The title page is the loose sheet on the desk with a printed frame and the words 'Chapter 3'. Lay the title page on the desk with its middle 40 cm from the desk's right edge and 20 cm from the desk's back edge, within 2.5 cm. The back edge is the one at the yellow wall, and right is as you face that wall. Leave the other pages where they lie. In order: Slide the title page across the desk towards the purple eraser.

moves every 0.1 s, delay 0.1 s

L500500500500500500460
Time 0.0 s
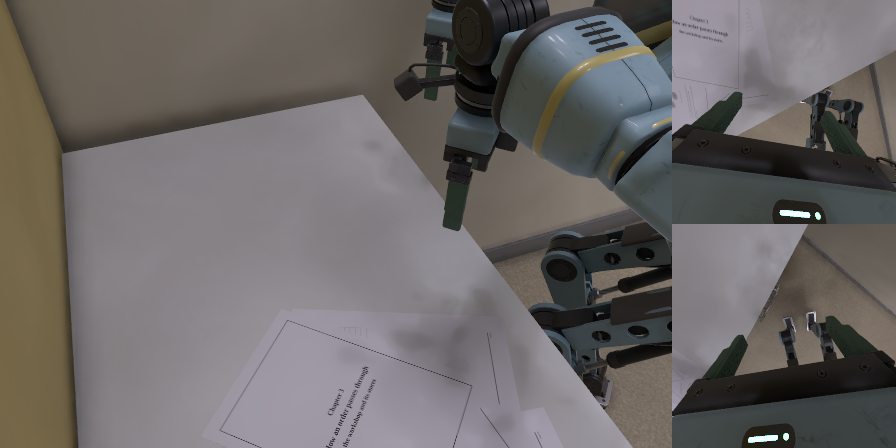C543 R546627476500600500542500591110e581583543 L542618389500600500542500591110e579575323

L494502496500498501460
L484504489500496502460
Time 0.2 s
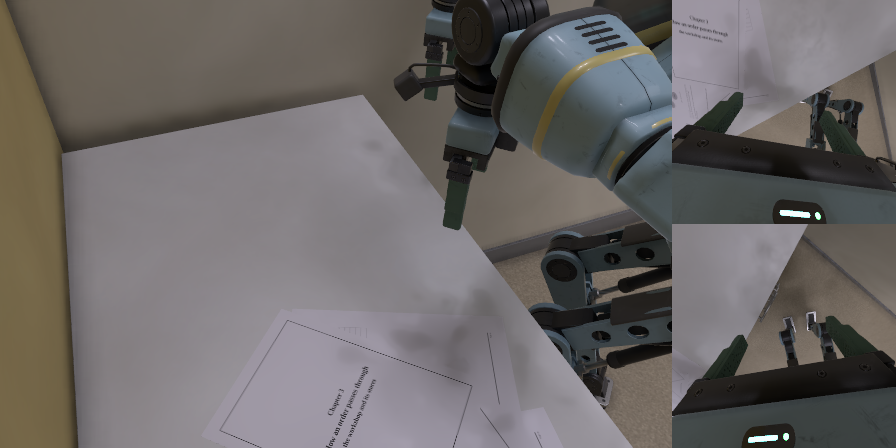C543 R546627476500600500542500591110e581583543 L541618389499600500542500591093e579575322

L472507481499493503460
L462511475499490505460
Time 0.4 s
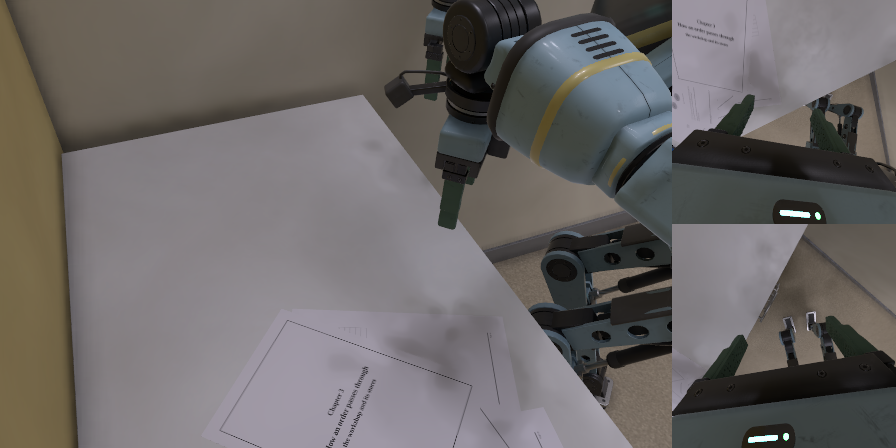C543 R546627476500600500542500591110e581583543 L535619385497600500537501593064e580575322

L457513472499488506461
L456513470499487506500
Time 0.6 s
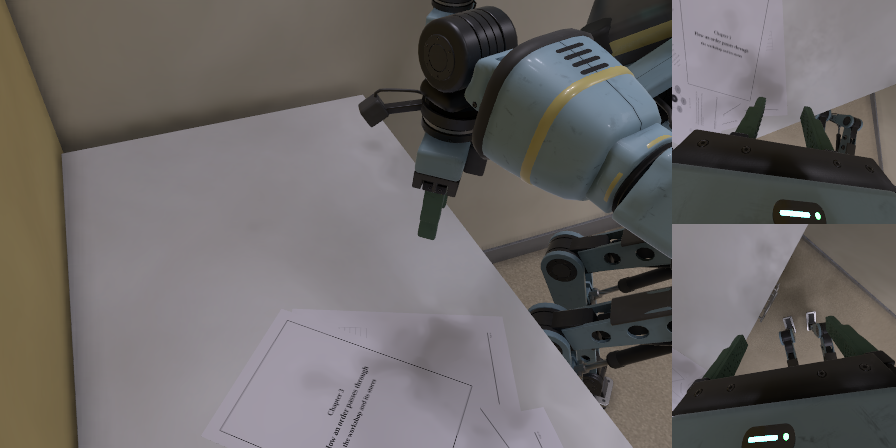C543 R546627476500600500542500591110e581583543 L526622379493600499529503596035e580576322

L456515469498486506500
L457516470498486507500
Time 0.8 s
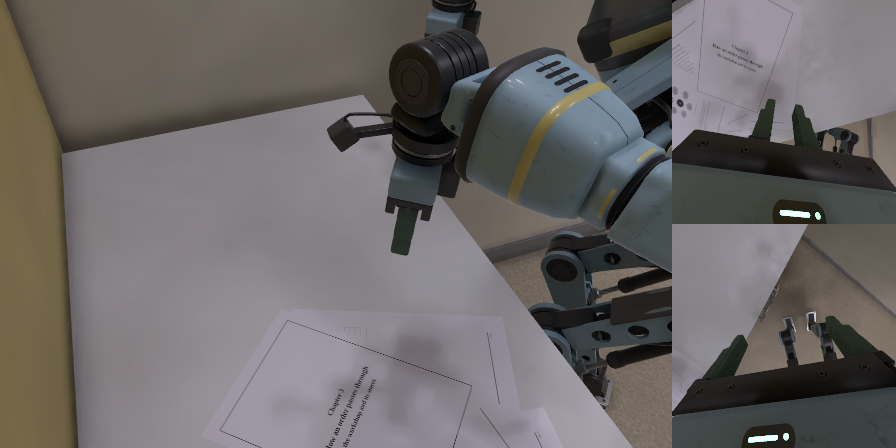C543 R546627476500600500542500591110e581583543 L517625373490599497519505598025e579577322

L456517471498485508500
L457518471498484508500
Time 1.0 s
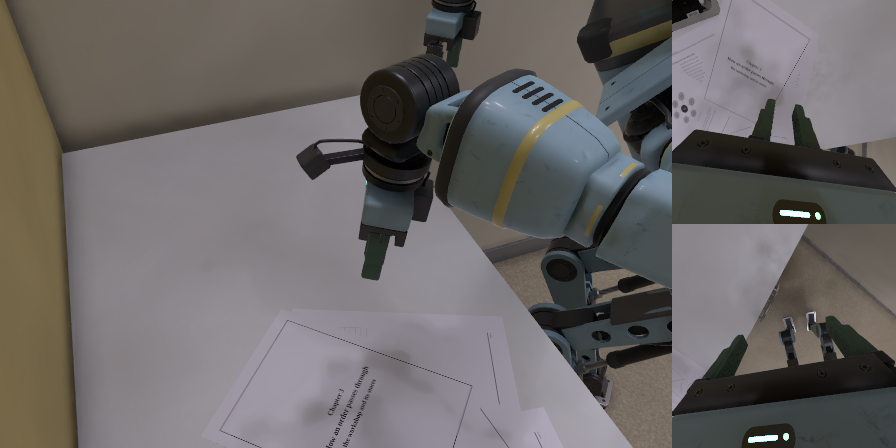C543 R546627476500600500542500591110e581583543 L507629366485599495508507599025e577578322

L459519472498484508500
L461520474498484508500
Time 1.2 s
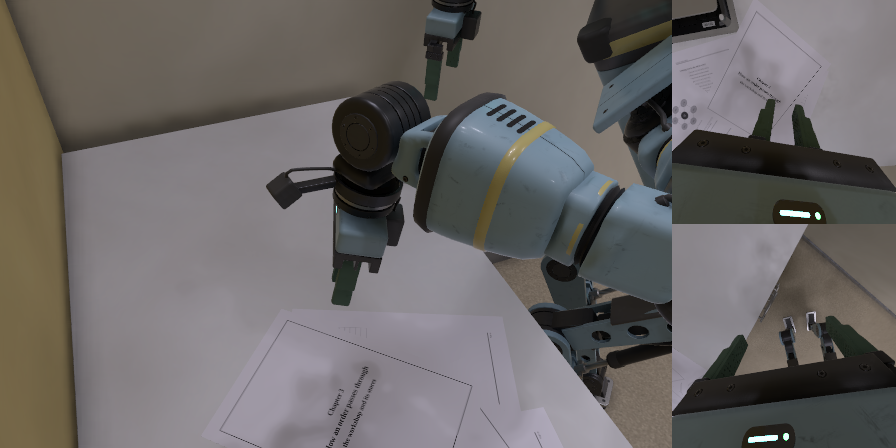C543 R546627476500600500542500591110e581583543 L499633360481598491495508600025e574581323

L464521476499483509500
L467521478499483509500
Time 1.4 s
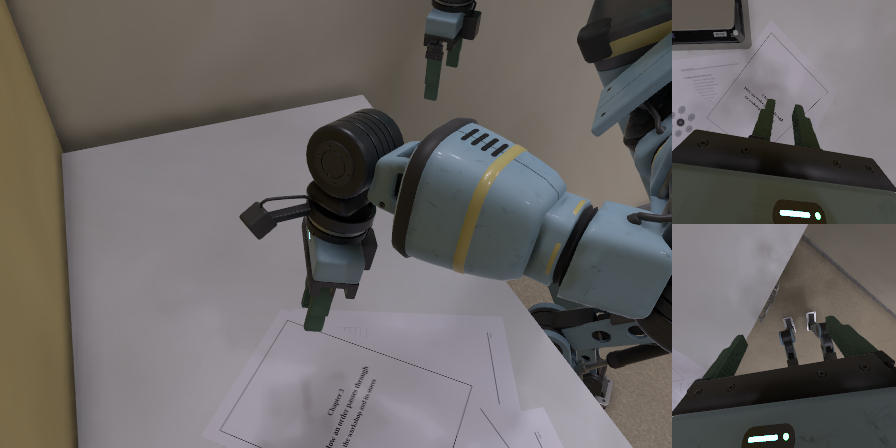C543 R546627476500600500542500591110e581583543 L491638355476596488483508598025e571584323

L471521480498483508500
L474522482498483508500
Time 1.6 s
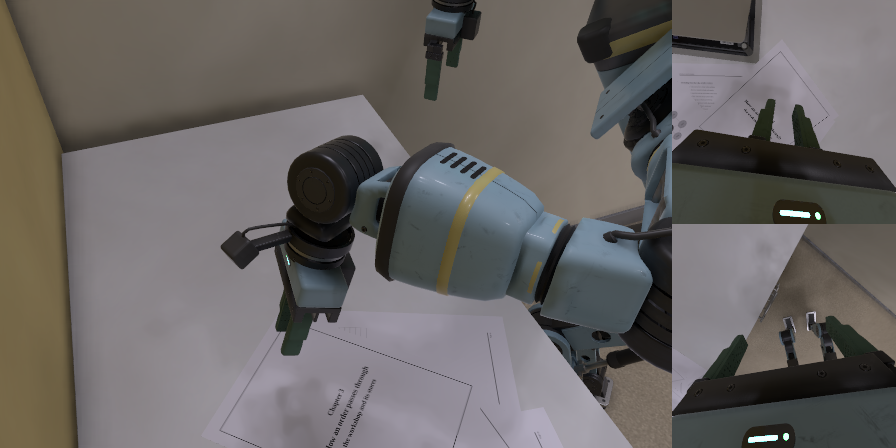C543 R546627476500600500542500591110e581583543 L485642350473595484470508595025e568589324

L477522484498483508500
L481523486498483508500
